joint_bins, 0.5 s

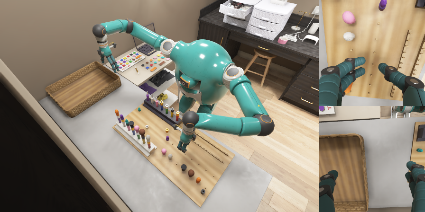R joints 77 105 -34 99 108 -107 -68, 416 -460 266, 0 0 -100, 0 100 0, 126, tips 0 -75 146, 12 74 147, -12 74 147. L joints 94 73 -62 109 -87 93 -118, 484 233 121, 1 1 -100, -100 -7 -1, 24, tips 0 21 145, 12 -20 146, -12 -20 147. Torso joints 418. Base. Camera 881 430 955, -47 -45 -76, -67 74 -2

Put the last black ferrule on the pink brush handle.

128 128 128 128 128 128 128 255 128 128 128 128 128 128 128 128 128 109 143 129 65 124 117 49 49 128 128 128 128 128 128 128 128 128 128 128 128 128
